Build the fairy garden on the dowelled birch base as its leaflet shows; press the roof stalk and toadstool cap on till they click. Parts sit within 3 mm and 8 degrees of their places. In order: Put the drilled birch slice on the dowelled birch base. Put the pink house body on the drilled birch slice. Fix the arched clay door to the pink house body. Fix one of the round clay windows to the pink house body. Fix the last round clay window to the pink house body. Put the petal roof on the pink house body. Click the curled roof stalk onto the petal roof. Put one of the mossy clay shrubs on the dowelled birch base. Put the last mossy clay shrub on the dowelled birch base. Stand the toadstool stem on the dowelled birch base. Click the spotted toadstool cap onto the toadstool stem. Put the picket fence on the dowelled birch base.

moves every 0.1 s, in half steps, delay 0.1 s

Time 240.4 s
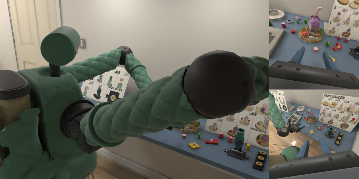C521 R608607485492570571599500511035e533538351 L565676558550558564578501438061e484592624

done
